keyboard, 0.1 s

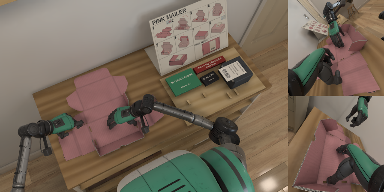R -86 1190 437, -5 100 1, -99 -5 -11, 96, tips 14 -11 122, 21 105 124, 6 103 125, -12 107 122, -28 105 102. L -295 1128 387, 12 99 8, -83 14 -53, 24, tips 16 -20 107, 16 -74 107, 7 -44 74, -10 -40 66, -21 -39 59. Base. Camera 2004, 1 90 44, 100 -1 0

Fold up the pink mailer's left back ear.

R> x12 L> a5 f7 w17
